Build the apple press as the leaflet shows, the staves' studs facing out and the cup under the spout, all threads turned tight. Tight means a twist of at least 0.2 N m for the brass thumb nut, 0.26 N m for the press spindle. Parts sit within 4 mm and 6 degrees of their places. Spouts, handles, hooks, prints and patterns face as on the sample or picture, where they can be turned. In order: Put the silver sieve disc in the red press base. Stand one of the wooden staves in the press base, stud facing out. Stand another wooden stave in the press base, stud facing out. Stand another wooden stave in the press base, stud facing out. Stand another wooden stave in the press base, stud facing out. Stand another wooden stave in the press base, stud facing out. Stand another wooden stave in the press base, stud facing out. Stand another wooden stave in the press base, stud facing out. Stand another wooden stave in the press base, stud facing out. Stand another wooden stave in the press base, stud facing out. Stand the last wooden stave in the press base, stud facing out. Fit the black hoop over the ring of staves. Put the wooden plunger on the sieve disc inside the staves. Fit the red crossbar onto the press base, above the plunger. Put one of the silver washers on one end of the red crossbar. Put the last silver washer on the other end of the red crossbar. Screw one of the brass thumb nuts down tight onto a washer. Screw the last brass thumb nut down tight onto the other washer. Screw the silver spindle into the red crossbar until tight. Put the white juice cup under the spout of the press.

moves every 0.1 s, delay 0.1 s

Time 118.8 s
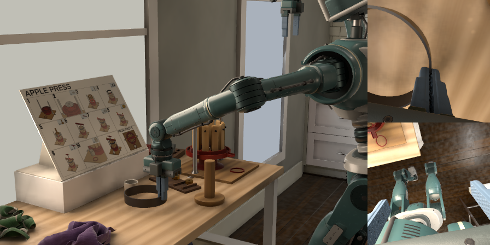C512 R604527747501600500552499585110e668493779 L485641622499600500585501447002e545556587

L519461535
L520461536
L520462536e497487502
L520463537e497486506
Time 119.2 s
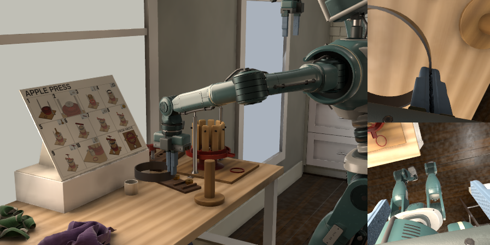C512 R604527747501600500552499585110e668493779 L493625637499600500585501447002e545551585

L520462538
L520462536
L520462536
L520463536
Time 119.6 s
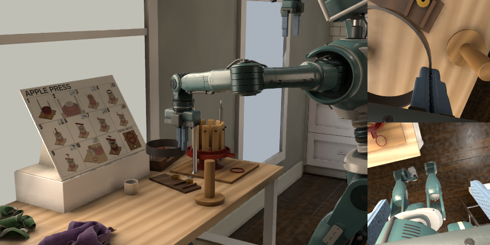C512 R604527747501600500552499585110e668493779 L500611650499600500585501447002e543547588

L520463537
L520462537
L520462537500500500500
L520463537e492480527
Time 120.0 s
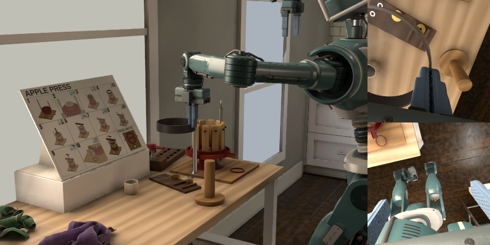C512 R604527747501600500552499585110e668493779 L510593668500600500585500447002e539541598

L521468538
L523474541
L524486544500501500500
L526495547
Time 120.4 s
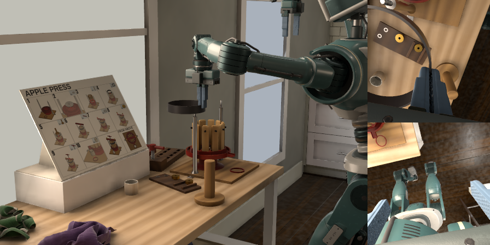C512 R604527747501600500552499585110e668493779 L519583685500600500585500447002e536534612

L527500549
L527500550
L527502549e501494545
L526508546e503496544
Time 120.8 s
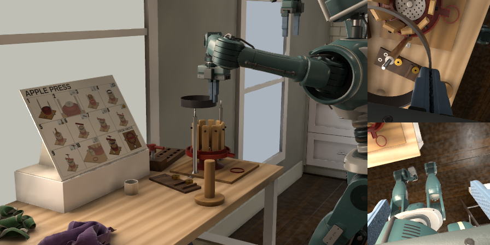C512 R604527747501600500552499585110e668493779 L530583706500600500585500447002e534532631

L521522537
L515535527
L508537516
L504528508
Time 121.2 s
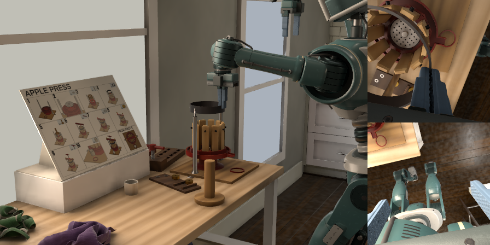C512 R604527747501600500552499585110e668493779 L537595718500600500585500447002e535537643

L502515503
hold
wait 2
L500501500
L500503500
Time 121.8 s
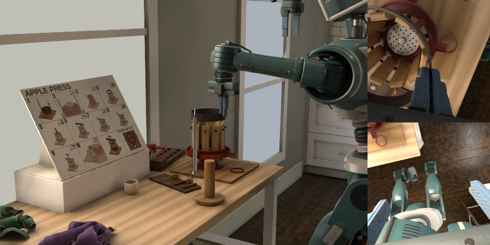C512 R604527747501600500552499585110e668493779 L537599719500600500585500447002e535539644

L500505500
L501505500501500501500
L501505500
L500505499
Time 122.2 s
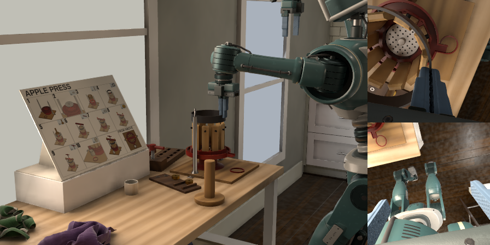C512 R604527747501600500552499585110e668493779 L537601719500600500585501447002e534540644

L500506500
L500506500
L500505500501500500500
L500505500
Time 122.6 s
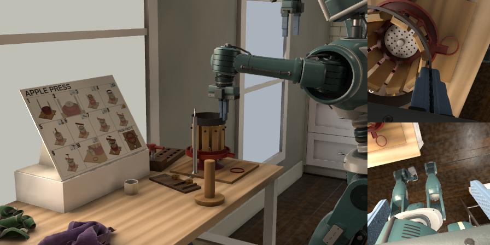C512 R604527747501600500552499585110e668493779 L537604719499600501585501447002e534541644

L500505500
L500506500
L500505501
L500505501
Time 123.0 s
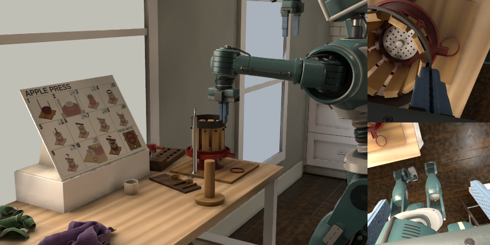C512 R604527747501600500552499585110e668493779 L537606719500600501585501447002e534542644

L500505500
L500504500
L500500500
hold
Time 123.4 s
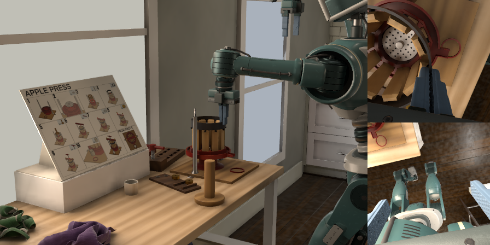C512 R604527747501600500552499585110e668492779 L537607719499600502585502447002e534543644

hold
hold
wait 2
R501512507 L501500500500500500512
R502525514 L501498500
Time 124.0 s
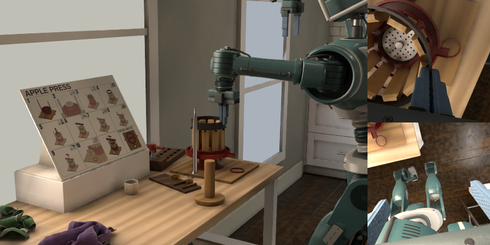C512 R604527747501600500552499585110e668493779 L537607719499600501585501447002e534543644

R503537522e510519518 L500488500
R504544527e513523520 L499479496
R505548528e514526521 L495482478
R505549528e513528520 L492492460
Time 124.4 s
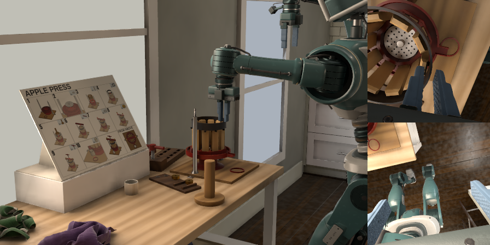C512 R605543757501600500552499585110e673503788 L537602718499600502585501447014e534540640

R504549528e513528518 L489500449
R504549528500500501500e513529517 L489503447499500500540
R504549529e512529515 L489504448499500500540
R504549529 L489505448499501500538
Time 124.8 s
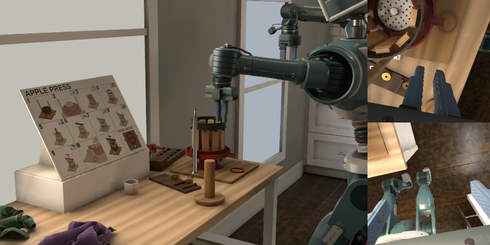C512 R607564768500600500552500586110e678515795 L533601697499600501585501447023e533540619

R504548528e510534513 L489507447499501499500
R504546526e509532511 L489507447
R503537522e507526508 L489507448
R503526516e506522506 L490506448
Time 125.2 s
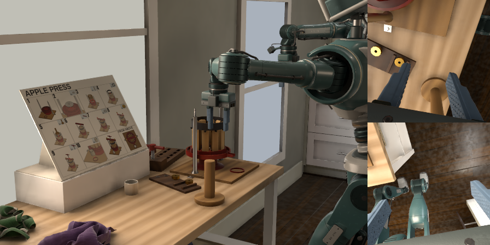C512 R609584779500600500552500586110e681527800 L529604675500600501584501446057e539543598

R501514509e503512503 L490506447
Re501504501 L489506448
L489506450499501500500
L490507453
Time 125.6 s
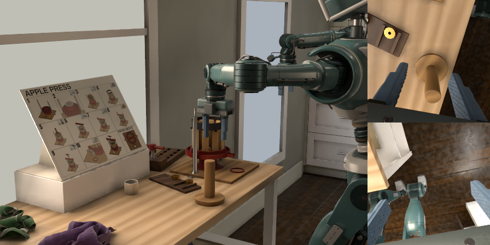C512 R610589783500600500552500586110e682531801 L525607653500600501584500446057e550546580

L493511467
L496514481
R500500500 L499511493
hold
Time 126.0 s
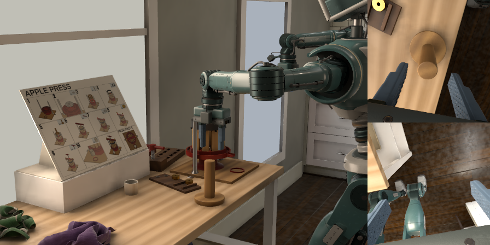C512 R610589782500600500552500586110e682531801 L522611641500600500584500445057e555548573

hold
hold
L497509497
L496518495
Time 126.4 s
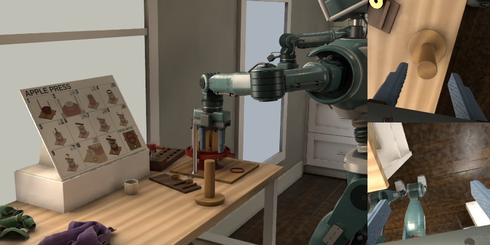C512 R610589782500600500552500586110e682531801 L522613640500600500584500445057e555549573

L496523494
L497522496
L499521498
L499520499
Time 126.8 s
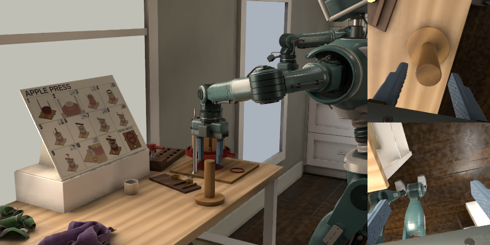C512 R610589782500600500552500586110e682531801 L521622638500600500584500445057e555550574

L500518500
L500516500
L500510500
hold
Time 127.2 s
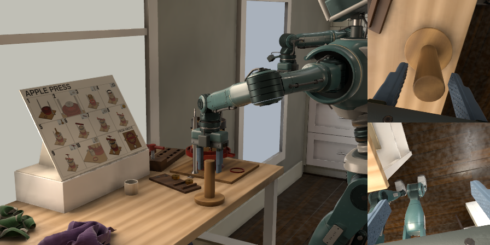C512 R610589782500600500552500586110e682531801 L521629638500600500584500445057e554551575

hold
L500500500500500500460
L500500500500500500460
L500500500500500500460
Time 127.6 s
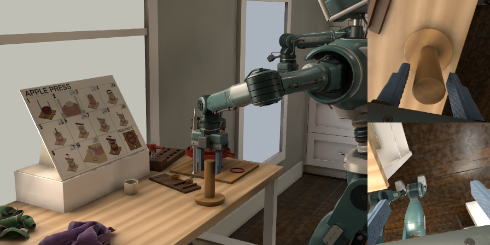C512 R610589782500600500552500586110e682531801 L521629638500600500584500445042e554551575

L500500500500500500460
L500500500500500500465
hold
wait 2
L500487502
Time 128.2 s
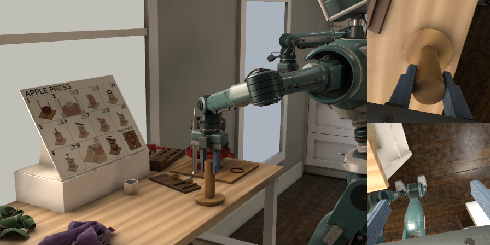C512 R610589782500600500552500586110e682531801 L521629638500600500584500445034e554551575

L502474506
L505466520
Re500500500 L510465533e485489518
L512465542e479487526
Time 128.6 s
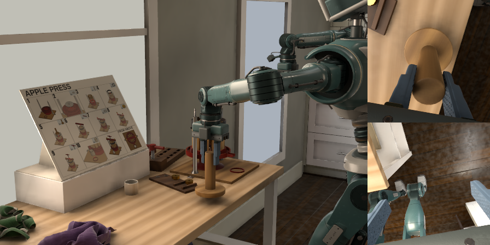C512 R610589782500600500552500586110e682531801 L522620642500600500584500445034e553550575

L512466543e479486529
L512467543
L512466543500499500500
R500500500 L512466543
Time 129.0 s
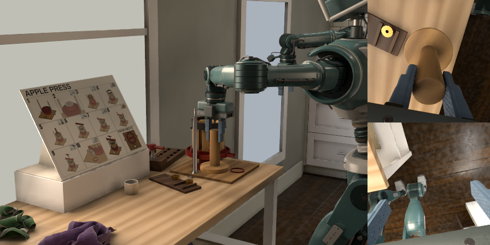C512 R610589782500600500552500586110e682531801 L527604662500600500584500445034e542543591

L512466544
L512466543
L512466543e490479541
L512466543e493479541
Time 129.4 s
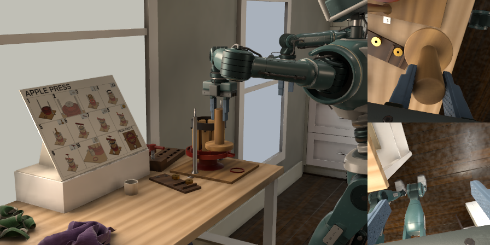C512 R610589782500600500552500586110e682531801 L531592678500600499584500446034e537538603

L510467543e496480543
L502472545e498484544
L492476547e500487547
L484483550e502492550
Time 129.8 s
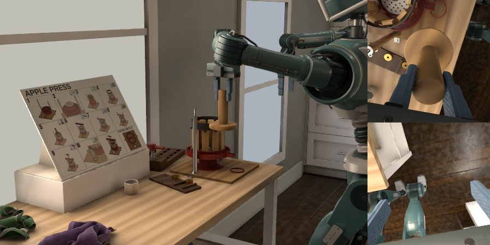C512 R610589782500600500552500586110e682531801 L534577698500600499584499446034e535529627

L481488551e505495552
L481490551501499500500e509496553
L483492548
L487498536
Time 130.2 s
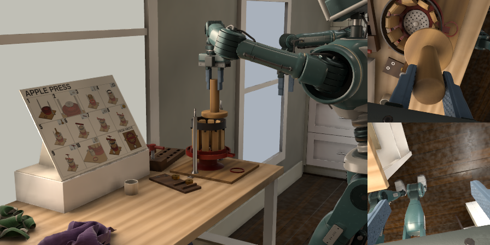C512 R610589782500600500552500586110e682531801 L528573717501600500585499447034e537527643

L491505522
L494506510
hold
hold
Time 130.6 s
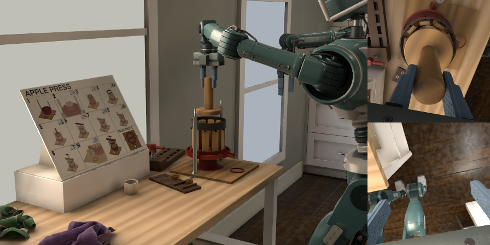C512 R610589782500600500552500586110e682531801 L523573728500600500585500447034e540528655

hold
L500494498
L499491497501500501500
L499498498
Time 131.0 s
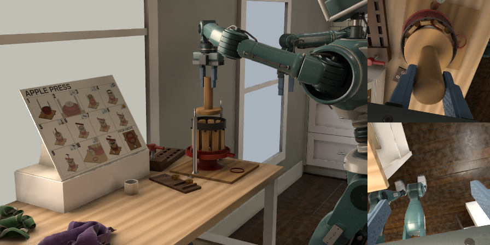C512 R610589782500600500552500586110e682531801 L523572727500600501585501447034e540527654

L500510499
L500518500
L500520500
L501525500
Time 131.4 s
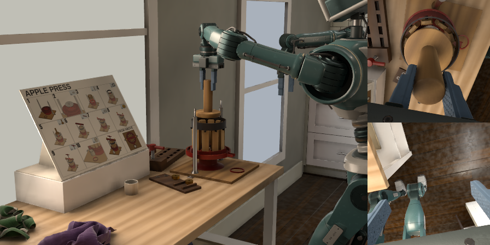C512 R610589782500600500552500586110e682531801 L523578727499600501585501447034e539530653

L500530500
L500534500
L500535500
L500536500
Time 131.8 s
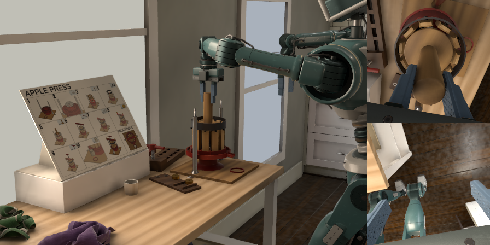C512 R610589782500600500552500586110e682531801 L523589727499600501585501447034e538535653

L500535500
L500530501
L501523501
L501512500
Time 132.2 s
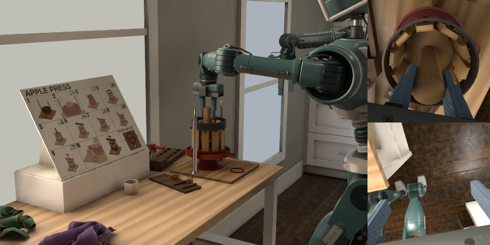C512 R610589782500600500552500586110e682531801 L523604727499600501585501447034e537543653

L500504500
hold
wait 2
L500501500
L500504500
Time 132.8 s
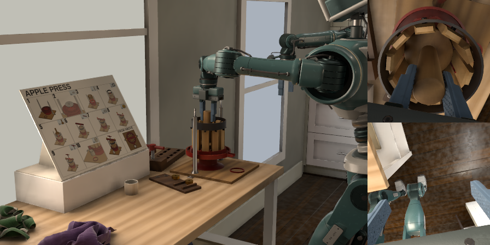C512 R610589782500600500552500586110e682531801 L523606727499600501585501447034e537544653

L500506500
L500505500
L500505500
L500499500
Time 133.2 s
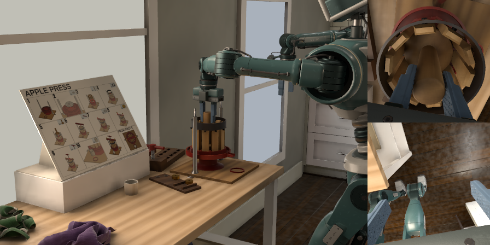C512 R610589782500600500552500586110e682531801 L523607727499600501585501447034e537544654

hold
hold
hold
hold
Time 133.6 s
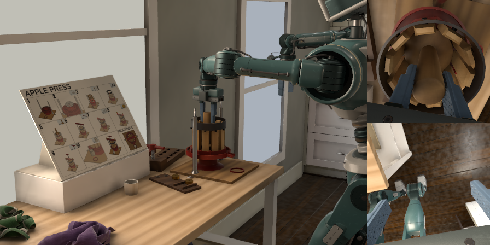C512 R610589782500600500552500586110e682531801 L523607727499600501585501447034e537544653

hold
L500500499500500500514
hold
hold
hold
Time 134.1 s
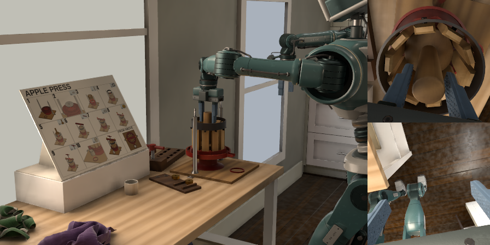C512 R610589782500600500552500586110e682531801 L523607727499600501585501447048e536544653

L500494500
L500482500
L500469496
L499460487500498500500
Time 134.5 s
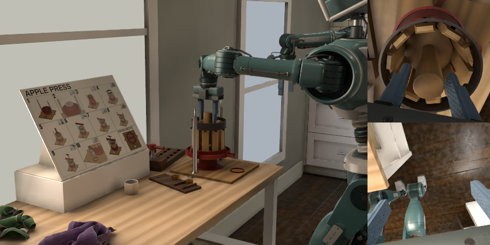C512 R610589782500600500552500586110e682531801 L523603727499600501585501447048e537543653

L498460474500497500500
L497469460500496500500
L497480450499495499506
L496486446499495499500
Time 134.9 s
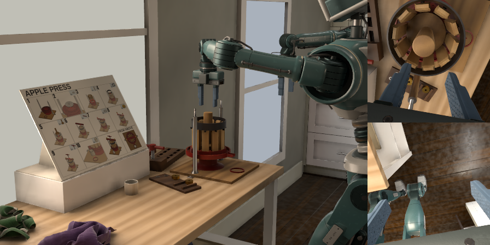C512 R610589782500600500552500586110e682531801 L522588715499600501587502451048e534534637

L496490445500495500500
L497495445500495500500
L497497444499495499500
L496499444499495499500e509502450
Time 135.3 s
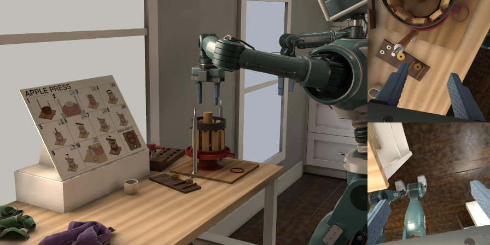C512 R610589782500600500552500586110e682531801 L521584692499600502590501457054e535535615

L496499443499495500500e513503449
L496499443499495500500e516506450
L496499444499496500500e519508452
L496498445500496499500
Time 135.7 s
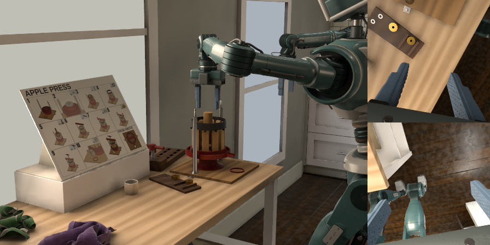C512 R610589782500600500552500586110e682531801 L520583668499600501593501464054e542537593

L497498445500495499500
L497498444499495500500
L496499444499495500500
L496499444499495500500
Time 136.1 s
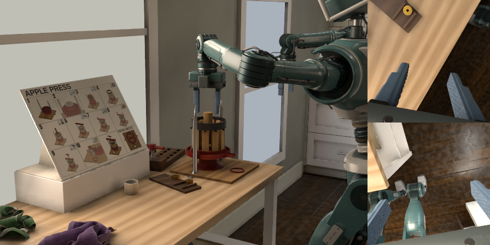C512 R610589782500600500552500586110e682531801 L519583645500600501595501470054e553542576

L496498444500495500500
L497498445500495500500
L496499445499495500500
L496499445499496499500
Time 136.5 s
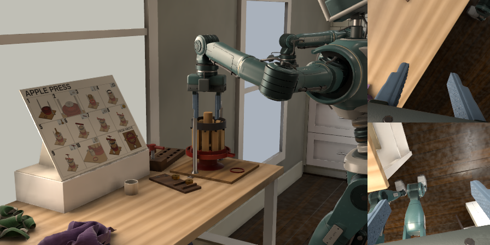C512 R610589782500600500552500586110e682531801 L518582621500600501597501477054e566548565

L496498444499496499500
L496498444500495500500
L496499444499495500500e521512490
L497499445499495500500e518513492
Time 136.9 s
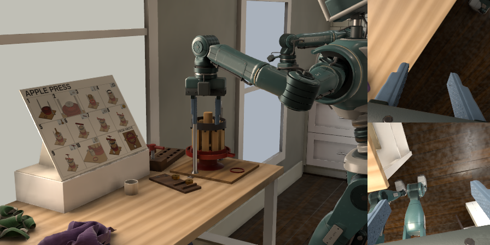C512 R610589782500600500552500586110e682531801 L516581598500600501599500484054e576553559

L496498446500495500500e517505492
L496498447500495500500e515497493
L497502454499496500500e513493494
L498507469499497500500e511493495
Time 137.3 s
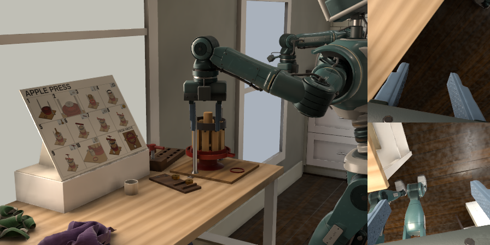C512 R610589782500600500552500586110e682531801 L515581575501600501600499491054e583553556

L498509483499498500500e508494497
L499506494
hold
hold
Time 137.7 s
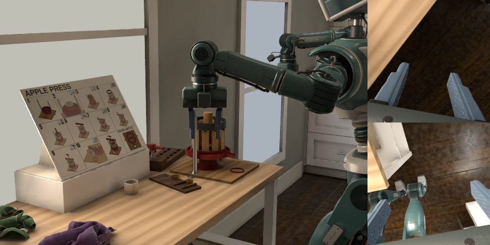C512 R610589782500600500552500586110e682531801 L515584569501600500600499493054e585552555

hold
hold
B500497499
B501493498
B501489497
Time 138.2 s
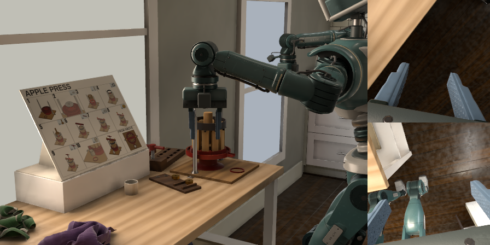C512 R610589783500600500552500585110e683531802 L515584569501600500600499493054e585552556

L500499501 B502486496
B502483495
B502480495
B502476494
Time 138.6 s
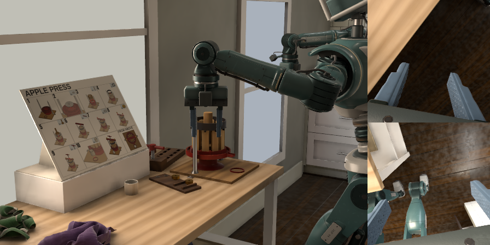C512 R614589789500600500553500585110e688531807 L516584577501600500600499491054e586552563

B502473493
B503470492
B503469491
B503466490
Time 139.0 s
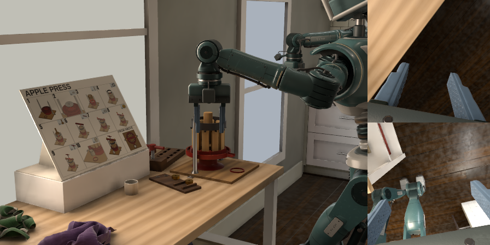C512 R622589800500600500555500584110e696531817 L520584590501600500599499489054e589552576

B503464490
B504462490
B504461489
B504460489
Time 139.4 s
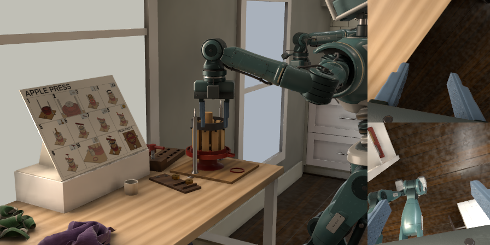C512 R631589813500600500557500582110e704531827 L523584605501600500599499487054e592552588

B504460489
B504460489
B504460489
B504459489
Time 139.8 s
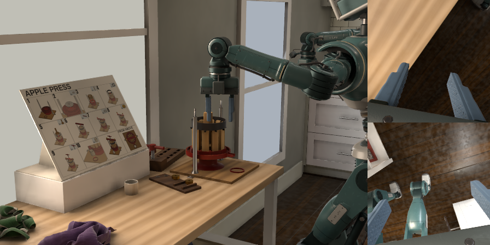C512 R644589830500600500560500580110e720531843 L529584627501600500599499483054e598552609

B504460489
B503461489
B503463490
B503465490
